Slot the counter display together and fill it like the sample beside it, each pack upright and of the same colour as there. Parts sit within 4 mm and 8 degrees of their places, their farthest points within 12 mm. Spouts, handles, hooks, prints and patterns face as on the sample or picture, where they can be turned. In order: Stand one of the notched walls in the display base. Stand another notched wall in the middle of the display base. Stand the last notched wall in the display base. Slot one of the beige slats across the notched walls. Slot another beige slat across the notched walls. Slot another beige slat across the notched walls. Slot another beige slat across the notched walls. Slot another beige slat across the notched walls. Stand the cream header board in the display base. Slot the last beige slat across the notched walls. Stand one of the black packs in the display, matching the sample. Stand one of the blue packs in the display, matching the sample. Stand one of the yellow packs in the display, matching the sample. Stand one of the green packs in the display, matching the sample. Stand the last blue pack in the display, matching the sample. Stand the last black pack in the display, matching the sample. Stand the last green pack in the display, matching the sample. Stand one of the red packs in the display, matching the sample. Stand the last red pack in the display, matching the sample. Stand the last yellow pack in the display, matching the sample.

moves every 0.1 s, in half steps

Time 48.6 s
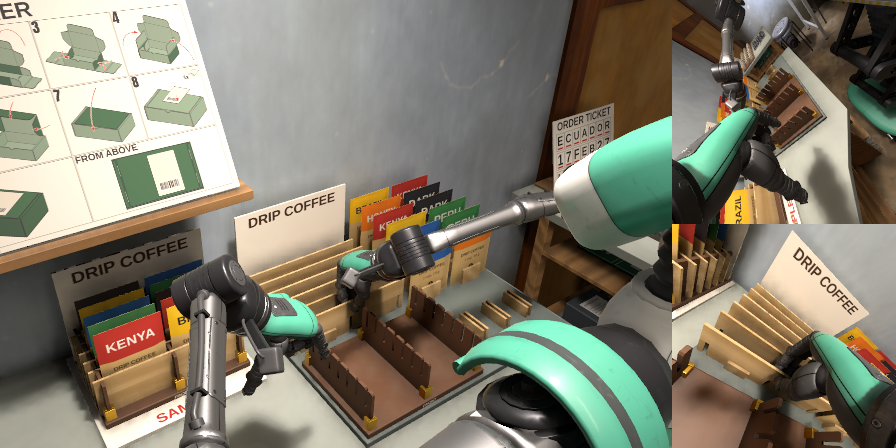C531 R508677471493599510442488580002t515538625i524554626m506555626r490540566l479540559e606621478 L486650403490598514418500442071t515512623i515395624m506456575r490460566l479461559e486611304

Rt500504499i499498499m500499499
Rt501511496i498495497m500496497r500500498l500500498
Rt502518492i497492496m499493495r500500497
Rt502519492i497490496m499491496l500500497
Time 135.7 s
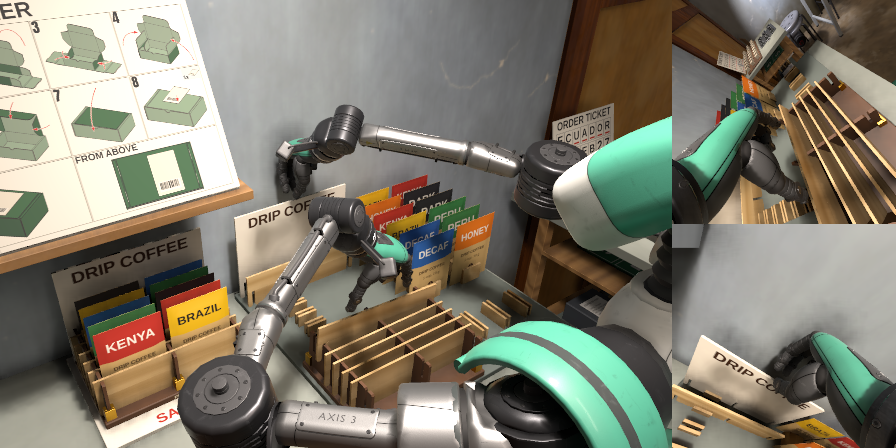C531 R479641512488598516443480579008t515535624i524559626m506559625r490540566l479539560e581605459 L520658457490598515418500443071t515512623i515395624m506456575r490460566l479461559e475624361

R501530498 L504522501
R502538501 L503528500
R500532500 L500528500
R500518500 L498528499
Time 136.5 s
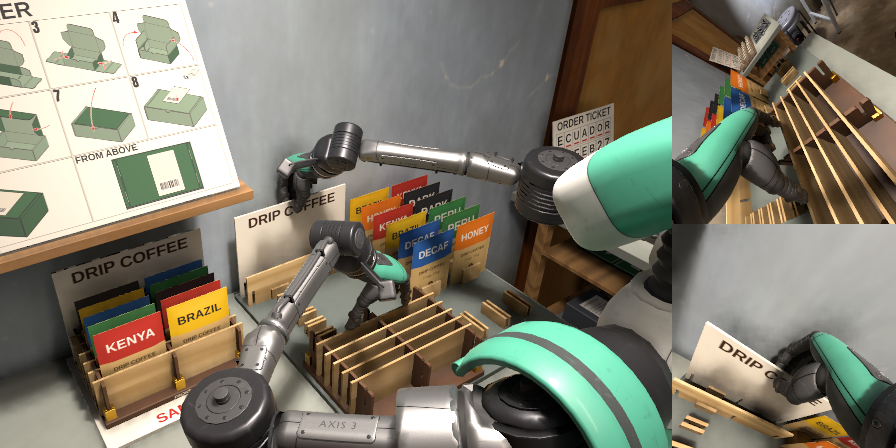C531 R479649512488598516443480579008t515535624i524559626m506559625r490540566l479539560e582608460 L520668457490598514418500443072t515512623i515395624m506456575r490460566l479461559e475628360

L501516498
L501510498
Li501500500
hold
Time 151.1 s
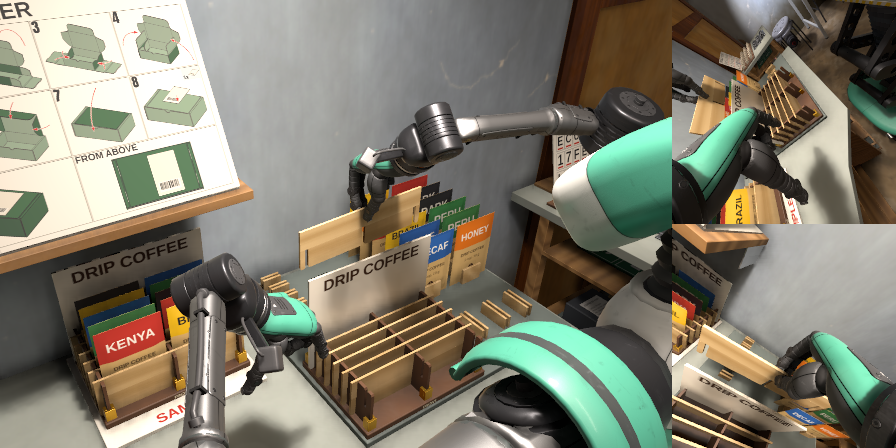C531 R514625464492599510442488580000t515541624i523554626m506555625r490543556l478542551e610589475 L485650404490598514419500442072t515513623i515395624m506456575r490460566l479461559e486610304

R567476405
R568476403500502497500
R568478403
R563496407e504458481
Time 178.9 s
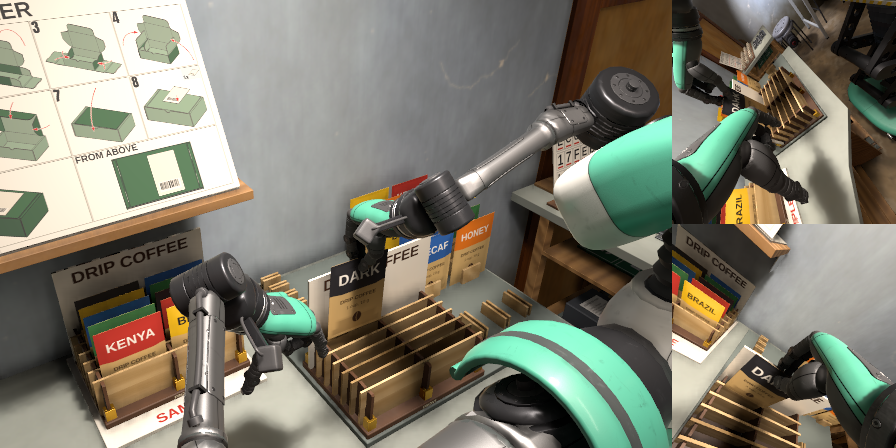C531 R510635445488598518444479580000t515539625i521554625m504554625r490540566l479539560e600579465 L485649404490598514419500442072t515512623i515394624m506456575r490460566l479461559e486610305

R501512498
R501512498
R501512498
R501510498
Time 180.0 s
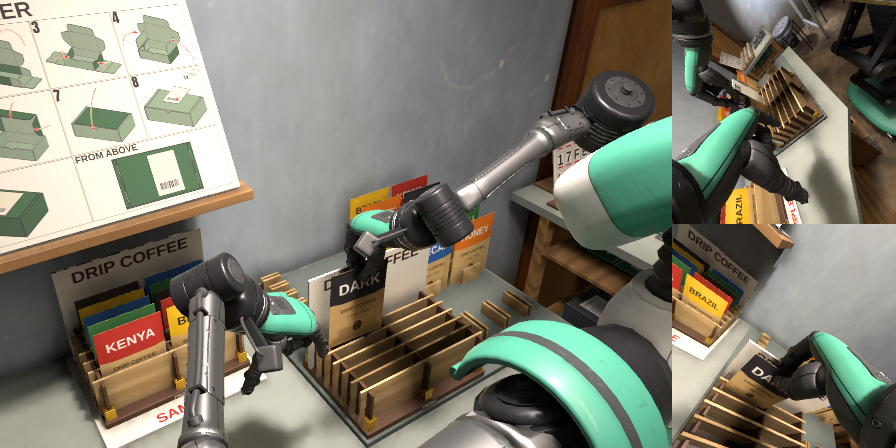C531 R511639444488598517444479580000t515539625i521554625m504555625r490540566l479539560e599580465 L485649404490598514419500442072t515512623i515394624m506456575r490460566l479461559e486610305

hold
hold
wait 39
R500516500500504500500
R499534502500508500500
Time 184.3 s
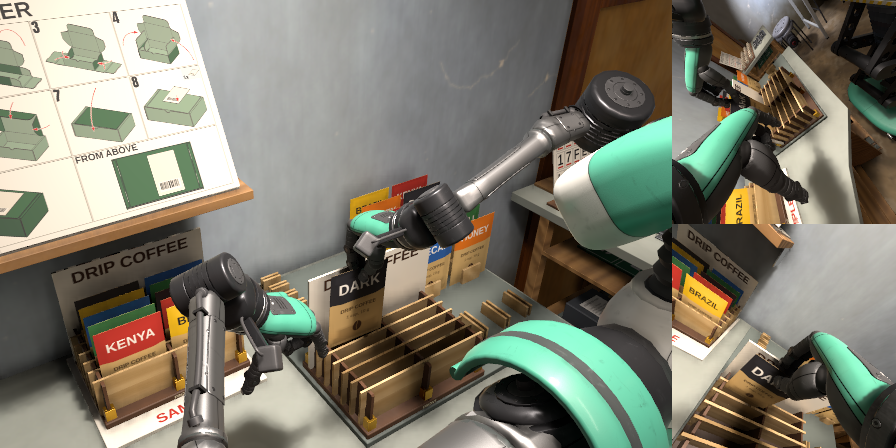C531 R511639444488598517445479580000t515539625i521554625m504554625r490540566l479539560e598581465 L485649404490598514419500442072t515512623i515394624m506456575r490460566l479461559e486610305

R499548502500512500500
R499550502500514500500
R498542499500510500500
R500532500
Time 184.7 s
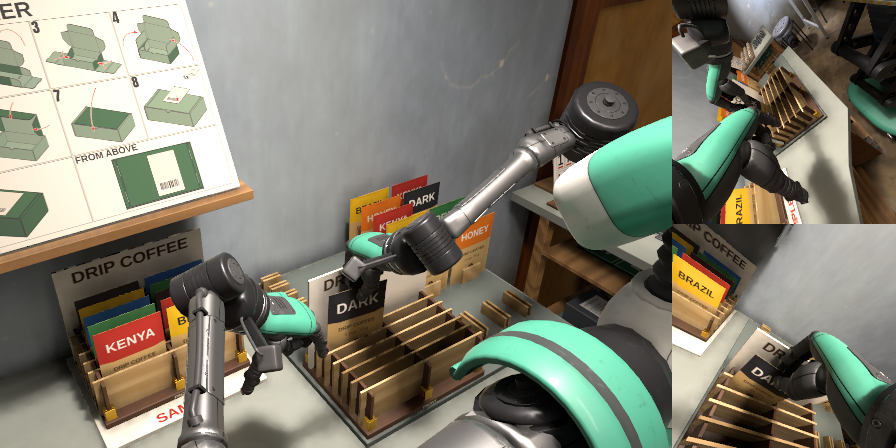C531 R510650444490598518452479585000t515539625i521554625m504555625r490540566l479539560e594585464 L485649404490598514419500442072t515512623i515394624m506456575r490460566l479461559e486610305

R501522498
R500518500
R500514500
R500514500
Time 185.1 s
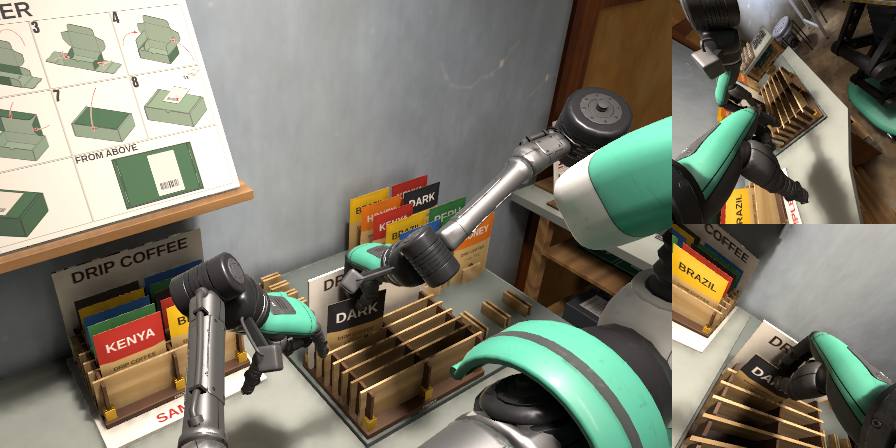C531 R510654444490598518452479585000t515539625i521554625m504555625r490540566l479539560e592586464 L485649404490598514419500442072t515512623i515394624m506456575r490460566l479461559e486610305

hold
hold
hold
hold
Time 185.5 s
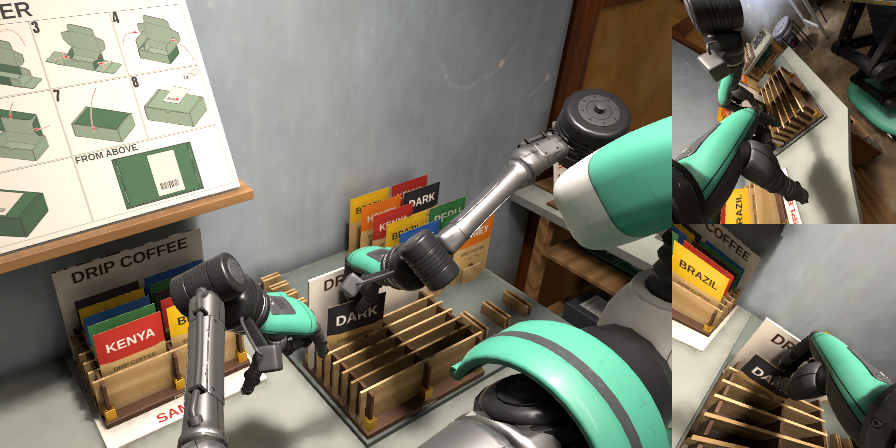C531 R510655444490598518452479585000t515539625i521554625m504554625r490540566l479539560e592587464 L485649404490598514419500442072t515512623i515394624m506456575r490460566l479461559e486610305

hold
Rt500499500i500502500m500502500
Rt500497500
Ri500502500m500502500
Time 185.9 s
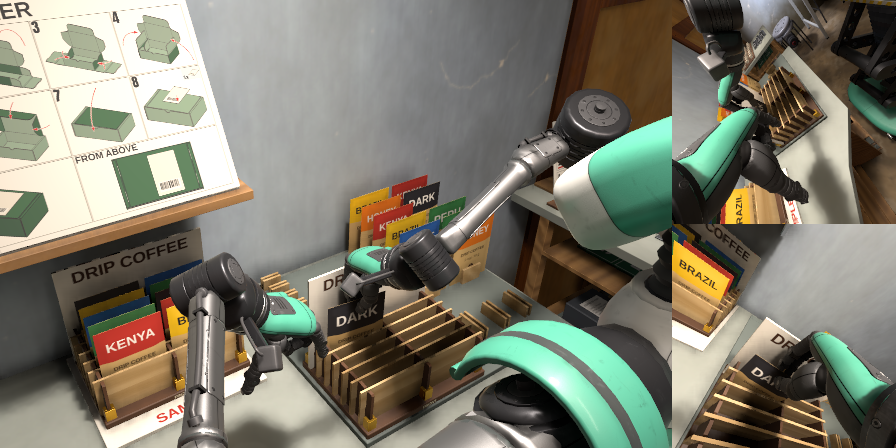C531 R510655444490598518452479585003t515538625i521555625m504556625r490540566l479539560e592587464 L485649404490598514419500442072t515512623i515394624m506456575r490460566l479461559e486610305

Rt500496500i500502500
hold
hold
hold
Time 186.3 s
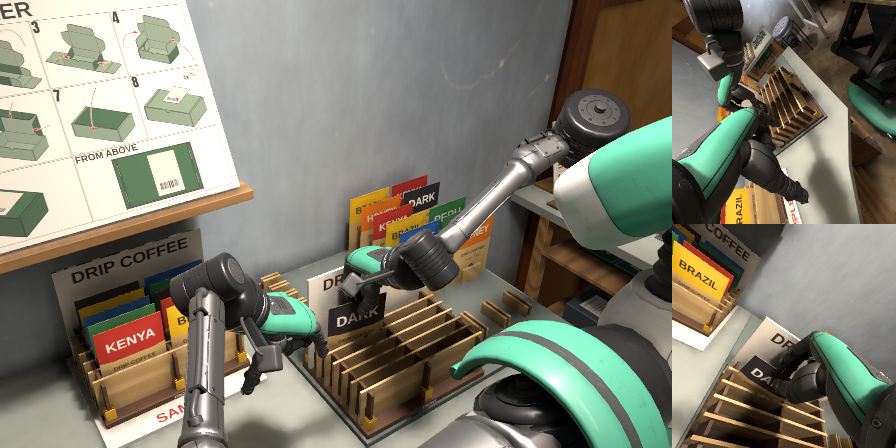C531 R510655444490598518452479585008t515534625i521557625m504557625r490540566l479539560e592587464 L485649404490598514419500442072t515512623i515394624m506456575r490460566l479461559e486610305

hold
hold
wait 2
R500492500
R500482500
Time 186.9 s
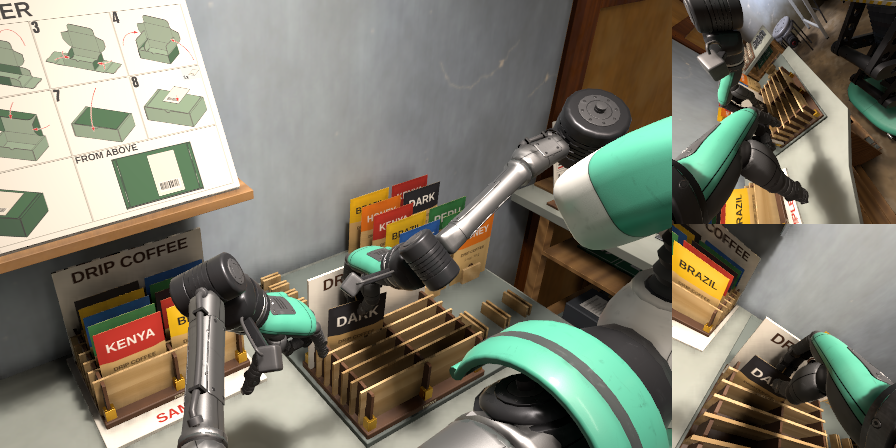C531 R510655444490598518452479585008t515534625i521557625m504557625r490540566l479539560e592587464 L485649404490598514419500442072t515512623i515394624m506456575r490460566l479461559e486610305

R500468500
R502456501
R502446501
R503440502
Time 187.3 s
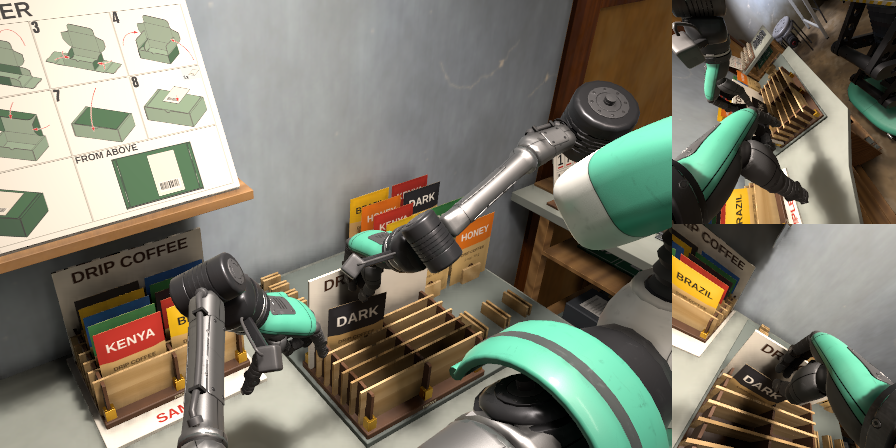C531 R510647444489598518452479585008t515534625i521557625m504557625r490540566l479539560e594583464 L485649404490598514419500442072t515512623i515394624m506456575r490460566l479461559e486610305

R509438511
R517436525500498500500
R532448545
R545462565500496500500
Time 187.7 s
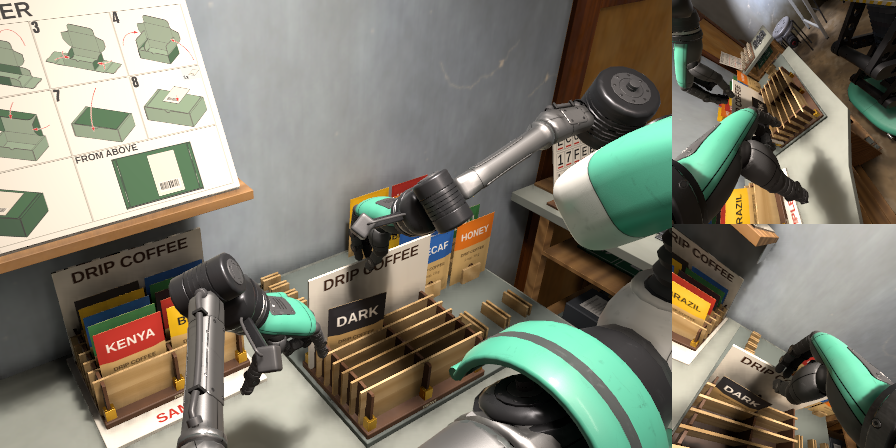C531 R513634449489598518451479585008t515534625i521557625m504557625r490540566l479539560e602579466 L485649404490598514419500442072t515512623i515394624m506456575r490460566l479461559e486610305

R557484581500494500500
R564500589500494500500
R568508594500494500500
R566510593500494500500
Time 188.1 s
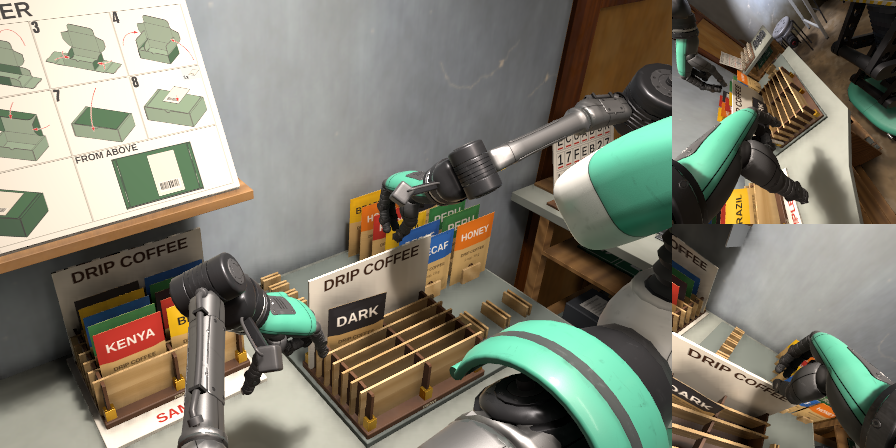C531 R524633464488598518448479583008t515534625i521557625m504557625r490540566l479539560e621581475 L485649404490598514419500442072t515512623i515394624m506456575r490460566l479461559e486610305

R566510593500496500500e602522522
R566510593500496500500
R566514593500494500500
R564526589500494500500
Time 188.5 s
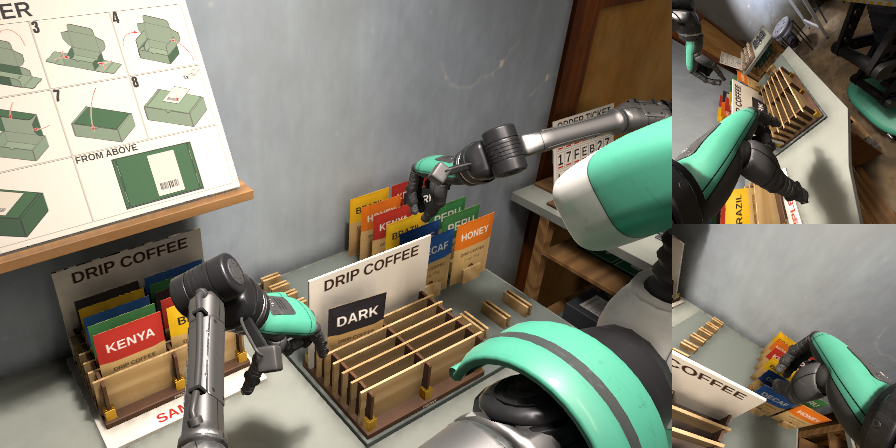C531 R539636486487598517445478581008t515534625i521557625m504557625r490540566l479539560e642587479 L485649404490598514419500442072t515512623i515394624m506456575r490460566l479461559e486610305

R553550573500496500500
R539570555
R522574531
R509560511
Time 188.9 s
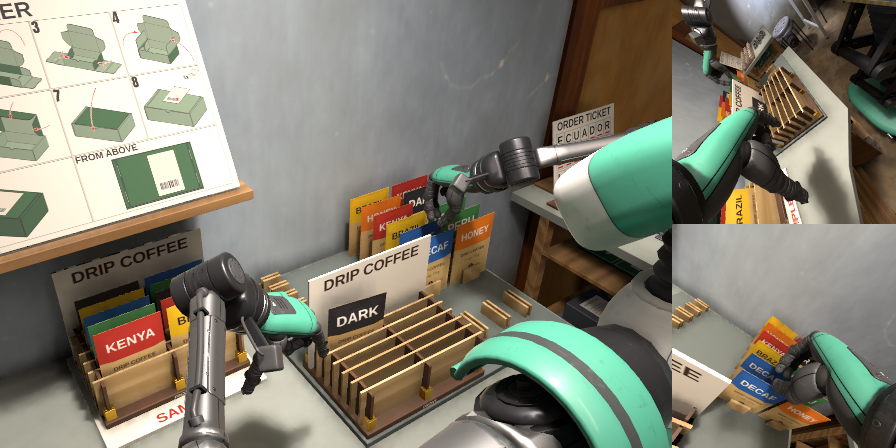C531 R547646497487598517443479580008t515534625i521557625m504557625r490540566l479539560e653596480 L485649404490598514419500442072t515512623i515394624m506456575r490460566l479461559e486610305

R502534501
R500510500500498500500
Re501494498
hold
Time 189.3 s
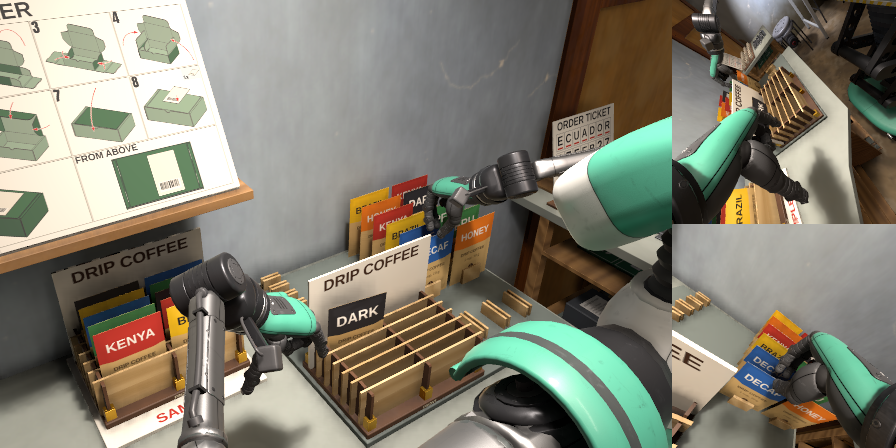C531 R548652498487598517442479579008t515534625i521557625m504557625r490540566l479539560e653597480 L485649404490598514419500442072t515512623i515394624m506456575r490460566l479461559e486610305

hold
hold
R500500500
hold
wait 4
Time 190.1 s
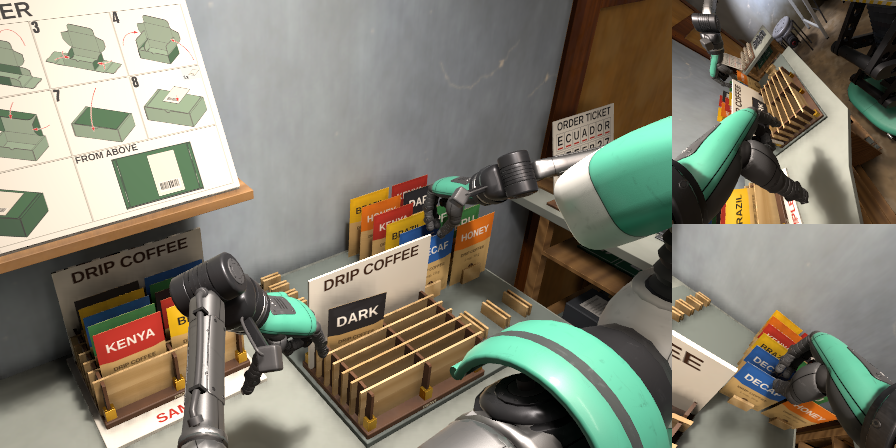C531 R548652498487598517442479579008t515534625i521557625m504557625r490540566l479539560e653597480 L485649404490598514419500442072t515512623i515394624m506456575r490460566l479461559e486610305

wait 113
R500512500i502502500m502502500
R500524500i503503500m502504500
R501530498
R501526498t500499500
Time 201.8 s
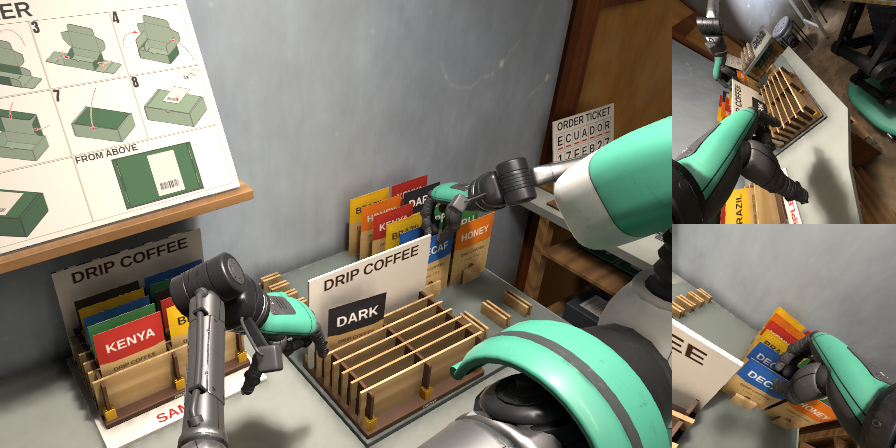C531 R548655498487598516442479579010t515534625i523559625m506559625r490540566l479539560e653598480 L485649404490598514419500442072t515512623i515394624m506456575r490460566l479461559e486610305

R501518498
hold
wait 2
Rt500502500i499499500m500499500
Rt500504500i499498500m499497500
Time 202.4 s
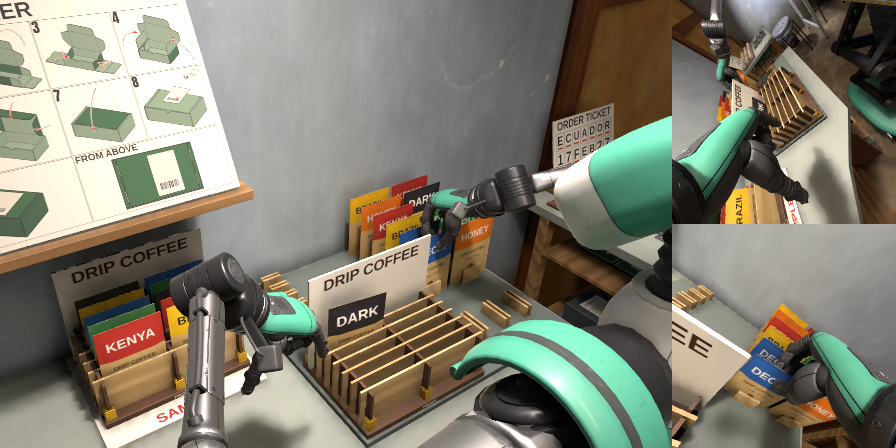C531 R548658497487598516442479579011t515534625i524560625m506560626r490540566l479539560e652599481 L485649404490598514419500442072t515512623i515394624m506456575r490460566l479461559e486610305

Ri499498500
Rt500505500i499498500m499497500
Ri499498500m499497500
Ri499498500m499497500
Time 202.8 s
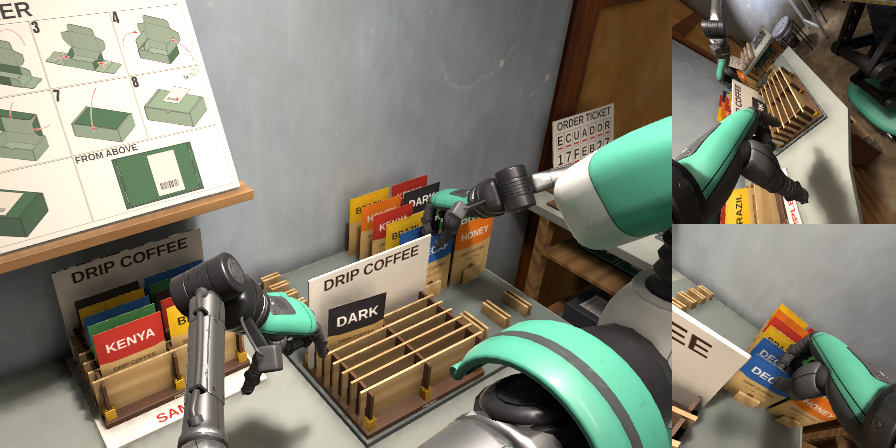C531 R548658497487598516442479579003t515539625i522557625m505556626r490540566l479539560e652599481 L485649404490598514419500442072t515512623i515394624m506456575r490460566l479461559e486610305

Ri499498500
Ri499498500
Ri499498500
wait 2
R500498500
R500496500
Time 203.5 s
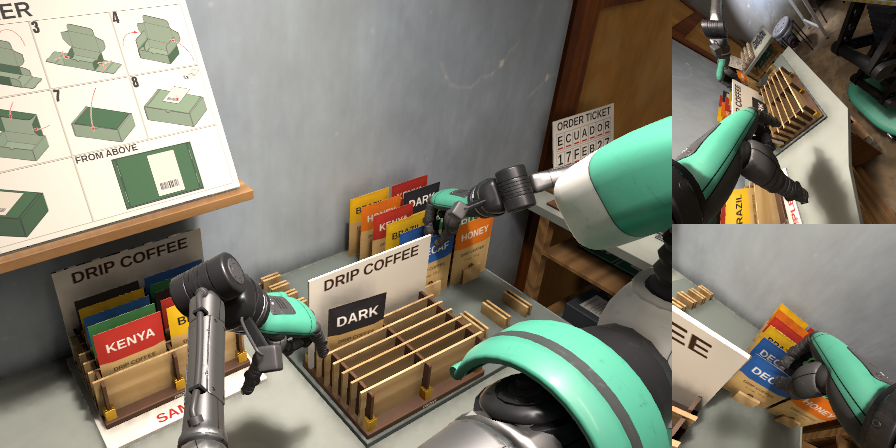C531 R548658497487598516442479579001t515539625i521554625m504555626r490540566l479539560e652599481 L485649404490598514419500442072t515512623i515394624m506456575r490460566l479461559e486610305

R500492500
R500482500
R500472500
R500460500
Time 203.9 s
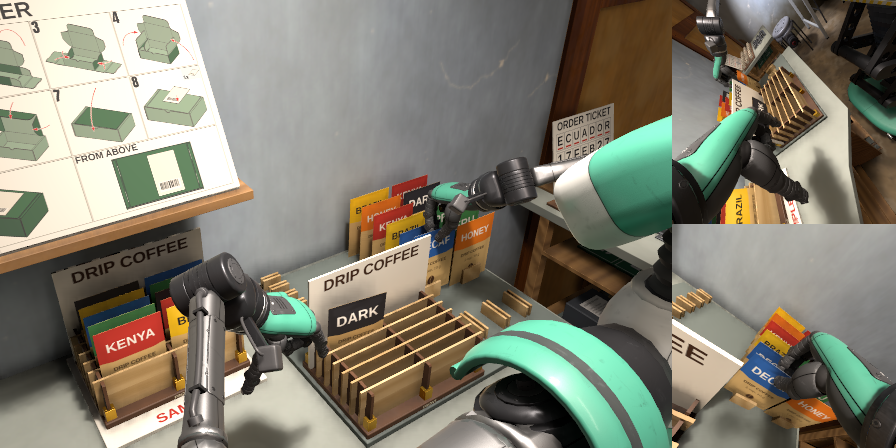C531 R548654498487598517442479579001t515539625i521554625m504555626r490540566l479539560e653598480 L485649404490598514419500442072t515512623i515394624m506456575r490460566l479461559e486610305

R500448500
R500434500
R498424499e504470491
R500414500e499462487
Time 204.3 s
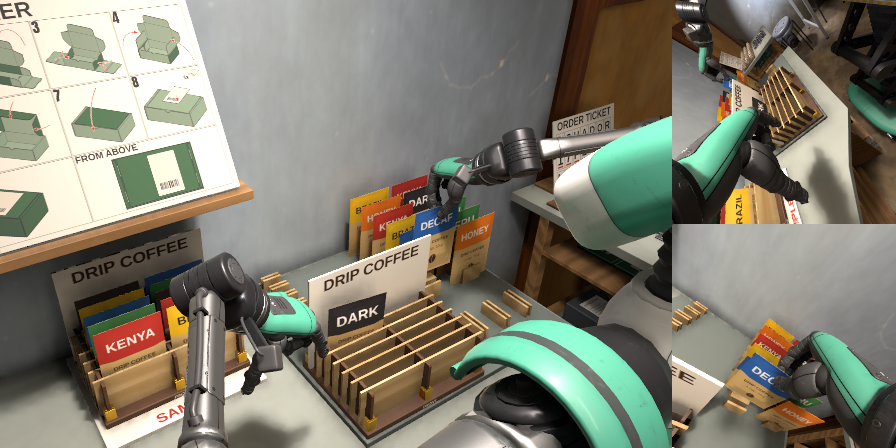C531 R548643498487598517443479579001t515539625i521554625m504555626r490540566l479539560e654594479 L485649404490598514419500442072t515512623i515394624m506456575r490460566l479461559e486610305

R498410499
R500406497
R499406494
R497408488
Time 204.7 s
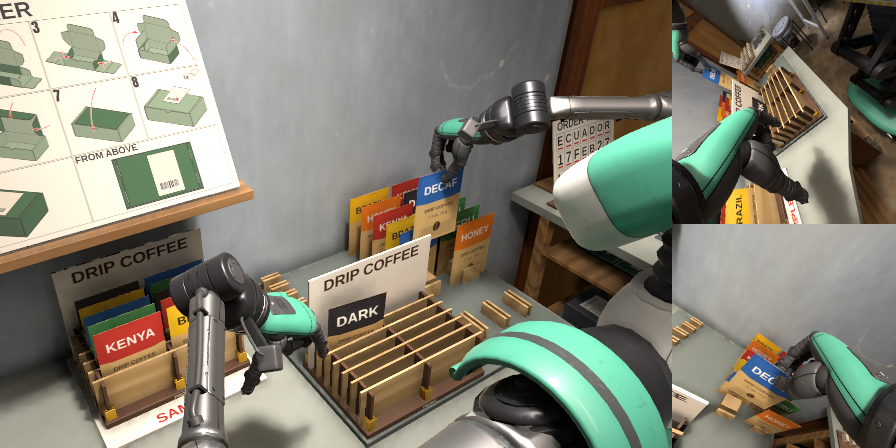C531 R547622497487598517443479579001t515539625i521554625m504555626r490540566l479539560e654587477 L485649404490598514419500442072t515512623i515394624m506456575r490460566l479461559e486610305

R494412481
R490418470502502501500
R486426458
R481442441e470458483
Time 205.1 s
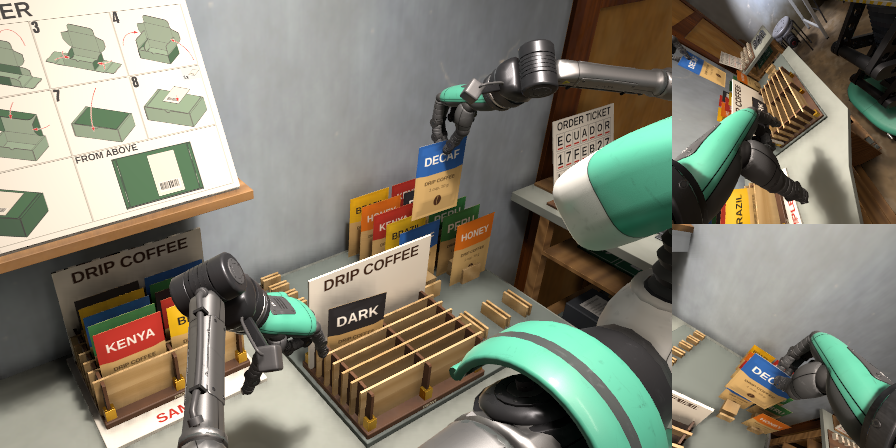C531 R545606491486597518443478579001t515539625i521554625m504555626r490540566l479539560e650580475 L485649404490598514419500442072t515512623i515394624m506456575r490460566l479461559e486610305

R478456432
R474476424
R472494420
R475520422498502499500
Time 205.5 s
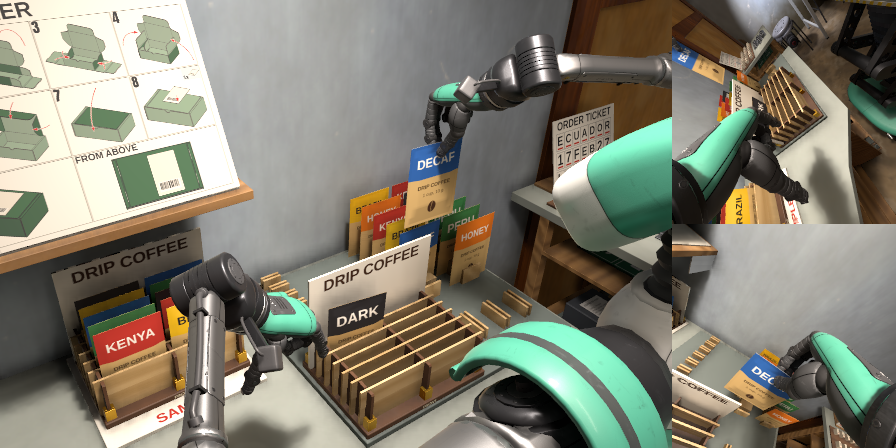C531 R540602475487597518444478579001t515539625i521554625m504555626r490540566l479539560e643573472 L485649404490598514419500442072t515512623i515394624m506456575r490460566l479461559e485611305

R477540429
R481560444
R486574458e470500500
R491582471500500500500
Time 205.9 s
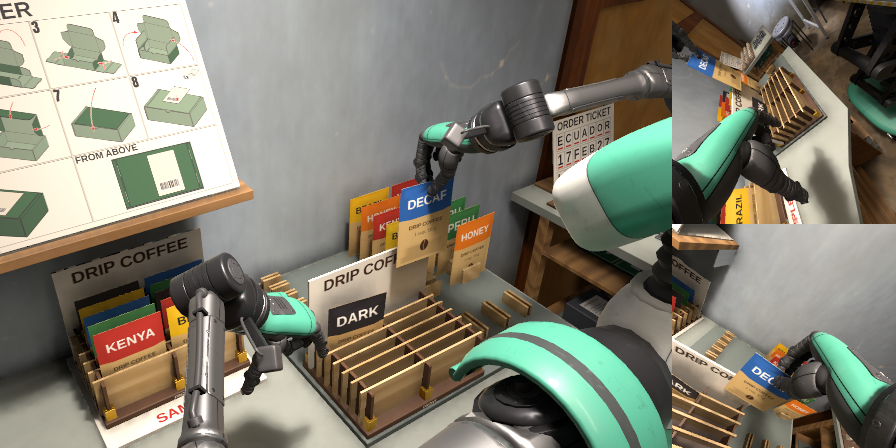C531 R537613465487598517444478580001t515539625i521554625m504555626r490540566l479539560e636572471 L485649404490598514419500442072t515512623i515394624m506456575r490460566l479461559e486610305

R494582481
R497576490
R498566496
R501550498
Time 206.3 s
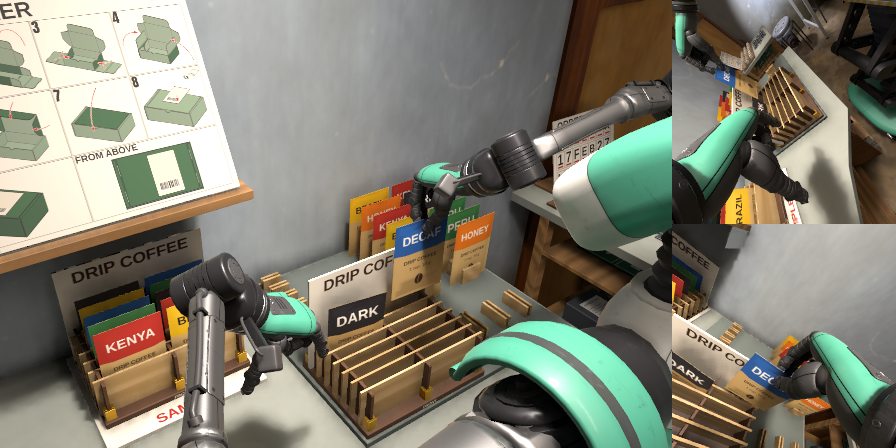C531 R536630462487598517444478580001t515539625i521554625m504555626r490540566l479539560e632575473 L485649404490598514419500442072t515512623i515394624m506456575r490460566l479461559e486610305

R501536498
R500522500
R500512500
R500504500
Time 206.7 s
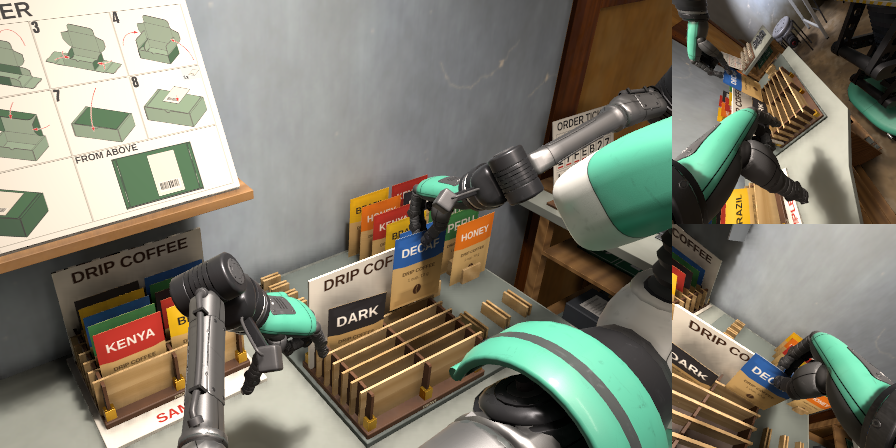C531 R536634462487598517444478580001t515539625i521554625m504555626r490540566l479539560e631577474 L485649404490598514419500442072t515512623i515394624m506456575r490460566l479461559e486610305

hold
hold
hold
hold
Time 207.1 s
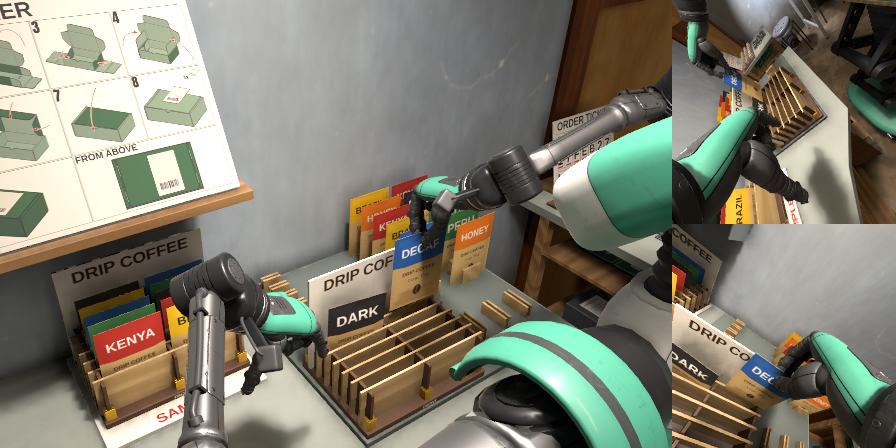C531 R536634462487598517444478580001t515539625i521554625m504555626r490540566l479539560e631577474 L485649404490598514419500442072t515512623i515394624m506456575r490460566l479461559e486610305

hold
hold
hold
hold
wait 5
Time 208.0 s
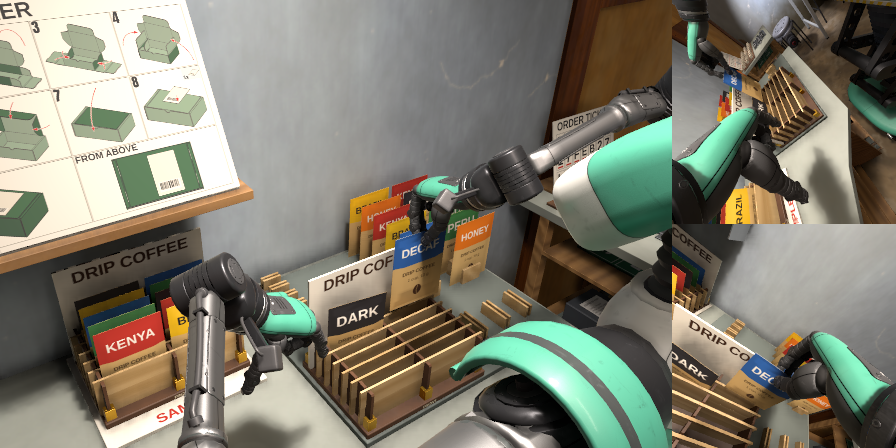C531 R536634462487598517444478580001t515539625i521554625m504555626r490540566l479539560e631577474 L485649404490598514419500442072t515512623i515394624m506456575r490460566l479461559e486610305

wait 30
R500500500
R498502499
hold
R497504498
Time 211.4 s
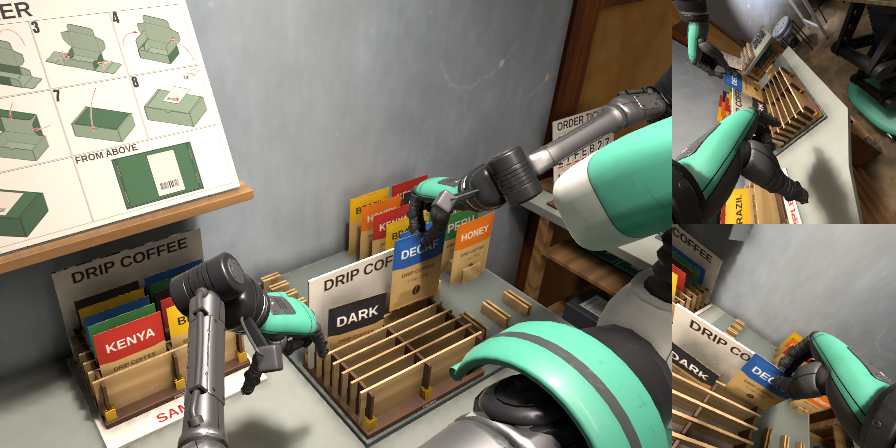C531 R536634462487598517444478580001t515539625i521554625m504555626r490540566l479539560e630577474 L485649404490598514419500442072t515512623i515394624m506456575r490460566l479461559e486610305

R497506498
R495508496499498502500
R495508496
R495508496
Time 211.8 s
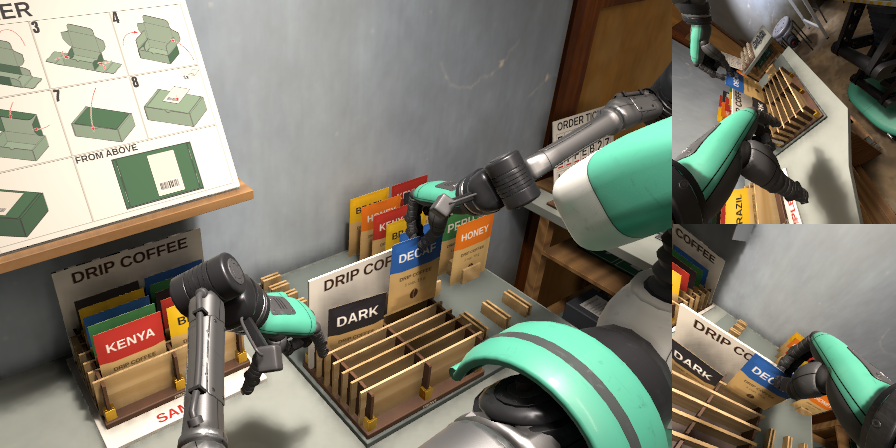C531 R535636461486598517444479580001t515539625i521554625m504555626r490540566l479539560e629578474 L485649404490598514419500442072t515512623i515394624m506456575r490460566l479461559e486610305

R495508496499500502500
R497508498
R500510497
R500510497
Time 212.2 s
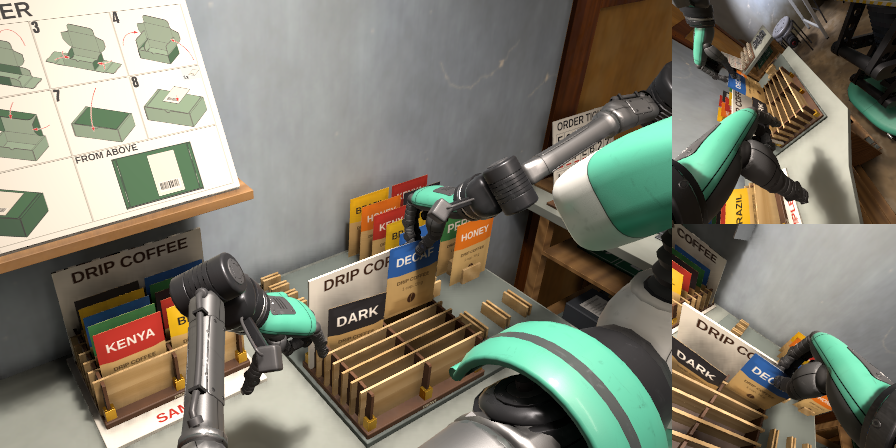C531 R534638461486598516444479580001t515539625i521554625m504555626r490540566l479539560e628578475 L485649404490598514419500442072t515512623i515394624m506456575r490460566l479461559e486610305

R498508499
R500504500
R500502500
R500502500
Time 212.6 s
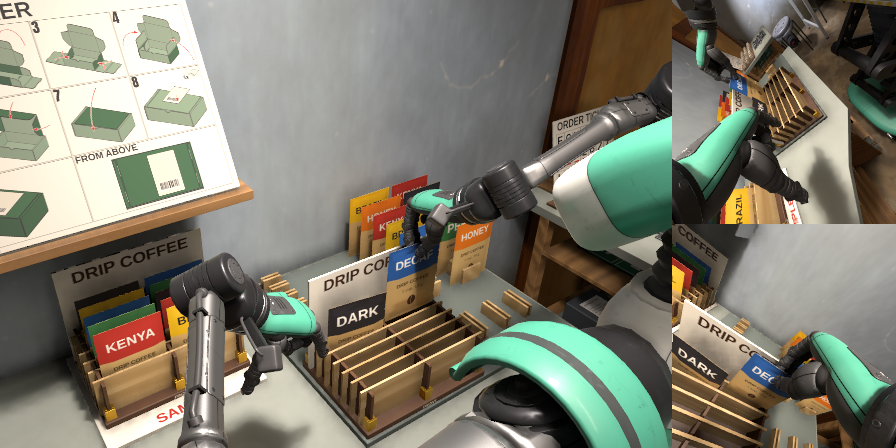C531 R534639460486598516444479580000t515539625i521554625m504555626r490540566l479539560e628579475 L485649404490598514419500442072t515512623i515394624m506456575r490460566l479461559e486610305

hold
hold
hold
hold
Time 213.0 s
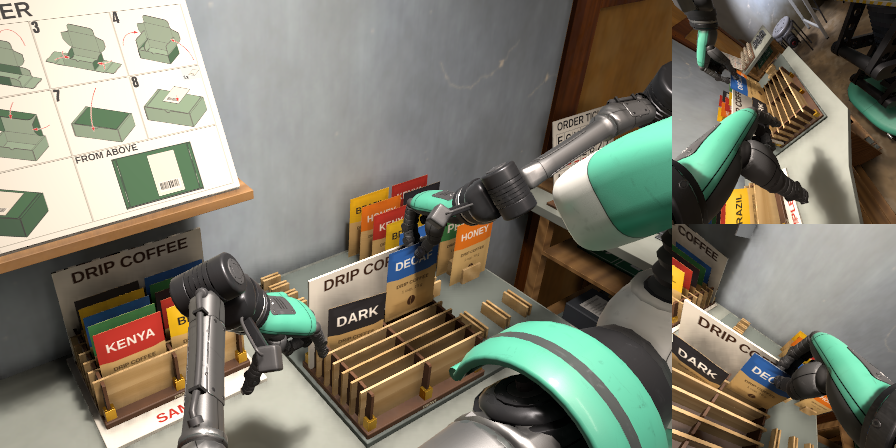C531 R534639460486598516444479580000t515539625i521554625m504555626r490540566l479539560e627579475 L485649404490598514419500442072t515512623i515394624m506456575r490460566l479461559e486610305

hold
hold
hold
hold
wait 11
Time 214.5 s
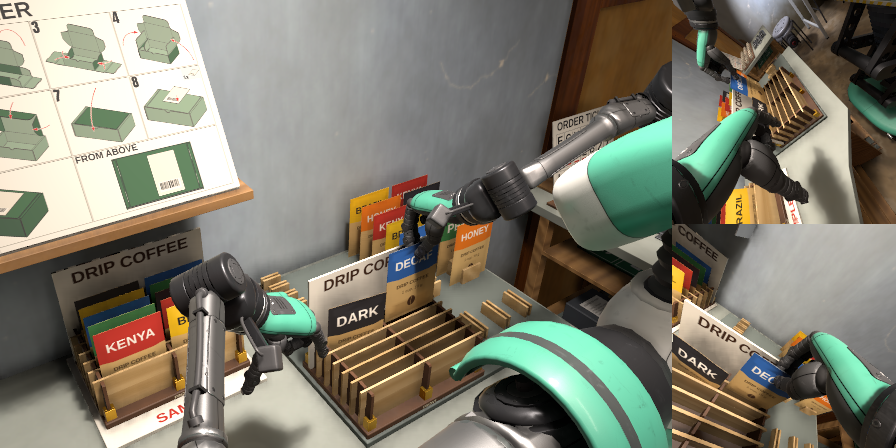C531 R534639460486598516444479580000t515539625i521554625m504555626r490540566l479539560e627579475 L485649404490598514419500442072t515512623i515394624m506456575r490460566l479461559e486610305

hold
hold
hold
hold
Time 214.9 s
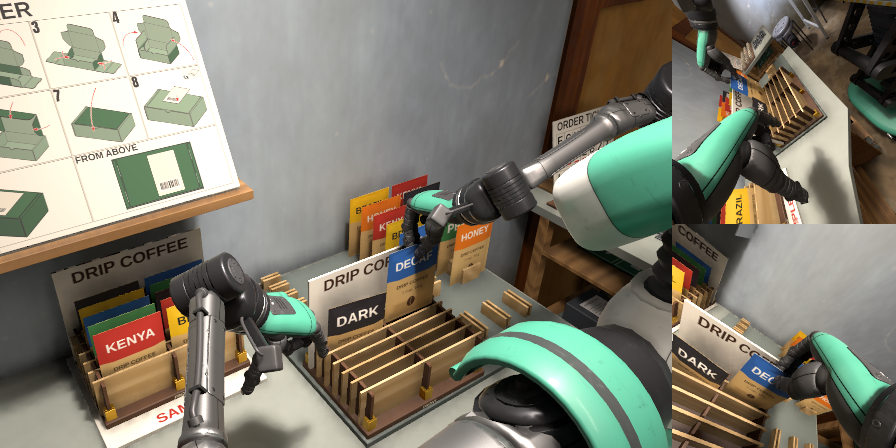C531 R534639460486598516444479580000t515539625i521554625m504555626r490540566l479539560e627579475 L485649404490598514419500442072t515512623i515394624m506456575r490460566l479461559e486610305

hold
hold
hold
hold
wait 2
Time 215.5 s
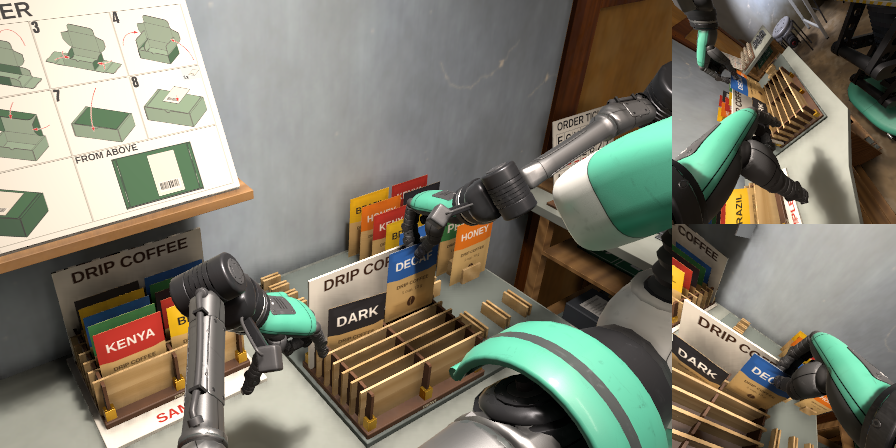C531 R534639460486598516444479580000t515539625i521554625m504555626r490540566l479539560e627579475 L485649404490598514419500442072t515512623i515394624m506456575r490460566l479461559e486610305

hold
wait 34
R502516501499504502500
R502534501498510503500
R503548500498514503500e474510501
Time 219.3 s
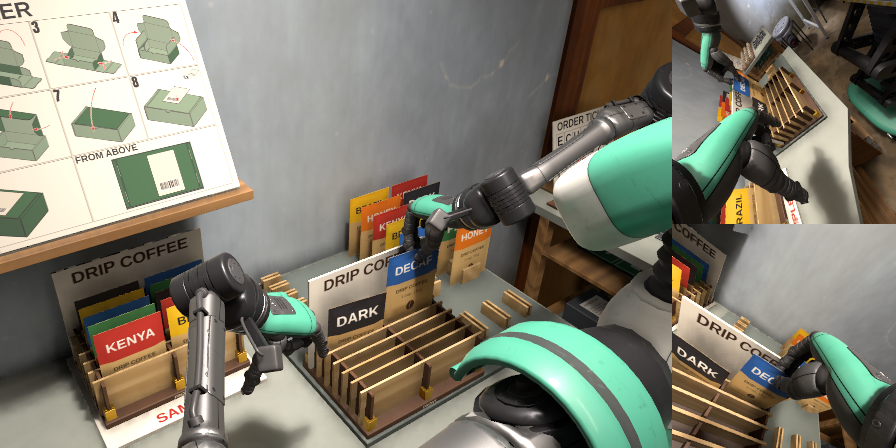C531 R534643461485598516446479582000t515539625i521554625m504555626r490540566l479539560e626580475 L485649404490598514419500442072t515512623i515394624m506456575r490460566l479461559e486610305

R500550497499514502500
R500542497
R498534499500504500500
R500524500
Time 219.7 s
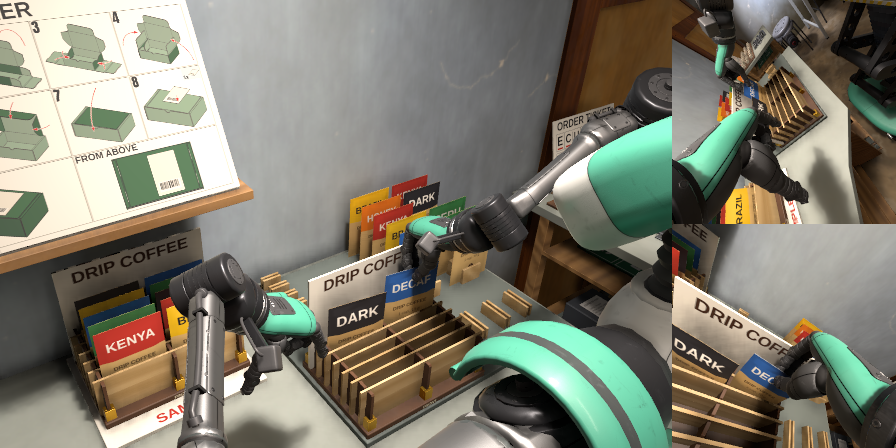C531 R534651460486598516452479585000t515539625i521554625m504555626r490540566l479539560e621583476 L485649404490598514419500442072t515512623i515394624m506456575r490460566l479461559e486610305

R502518501
R502514501
R500512500
R500508500
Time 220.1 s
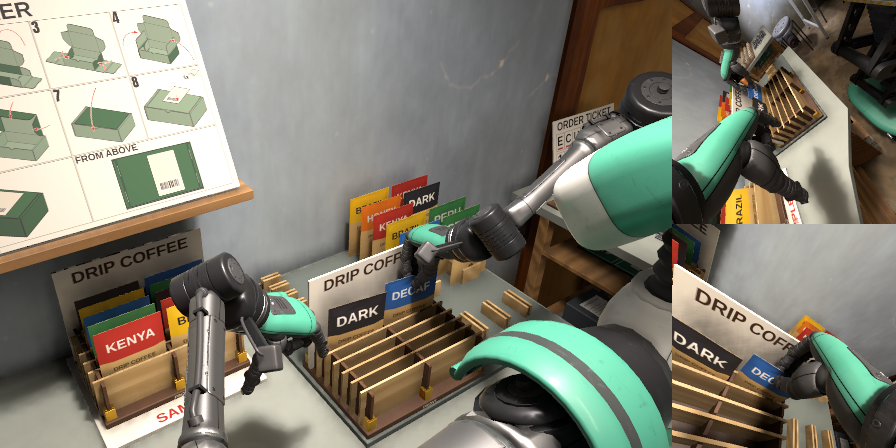C531 R534655460486598516452479585000t515539625i521554625m504555626r490540566l479539560e620584476 L485649404490598514419500442072t515512623i515394624m506456575r490460566l479461559e486610305

hold
hold
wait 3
Rt501498499i500502500m500502500
hold
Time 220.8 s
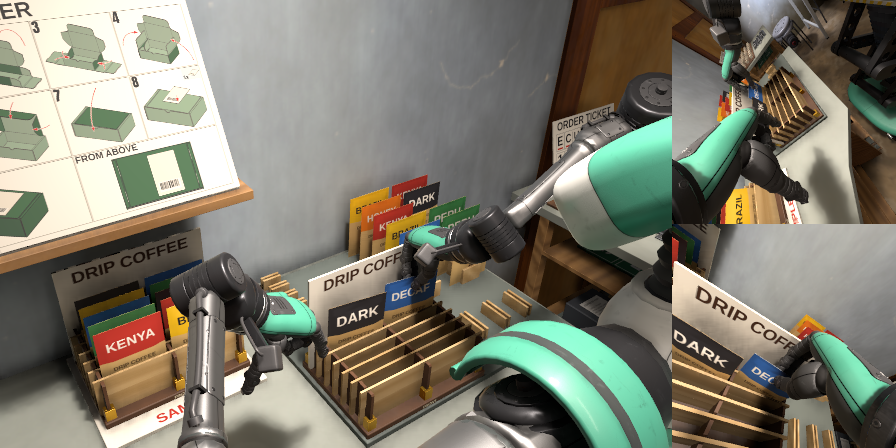C531 R534655460486598516452479585001t515539625i521555625m504555626r490540566l479539560e620584476 L485649404490598514419500442072t515512623i515394624m506456575r490460566l479461559e486610305

Rt500497500i500502500
Rt499496500
hold
hold
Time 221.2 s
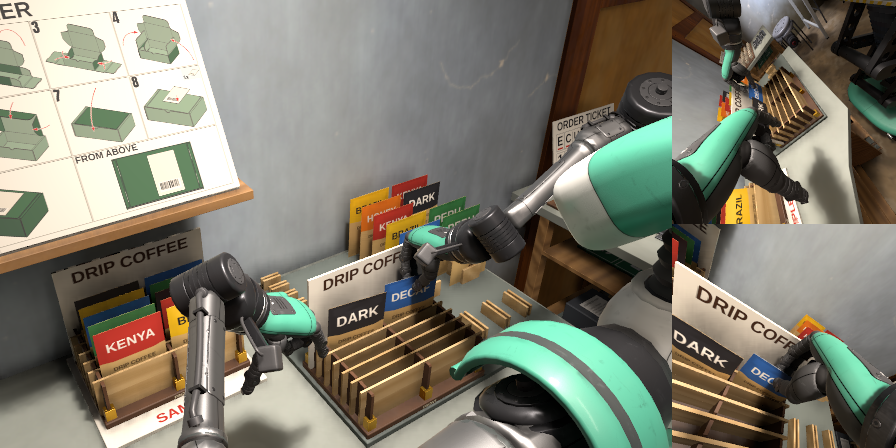C531 R534655460486598516452479585007t515535624i521557625m504557626r490540566l479539560e620584476 L485649404490598514419500442072t515512623i515394624m506456575r490460566l479461559e486610305

hold
hold
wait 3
R501492498
R501482498
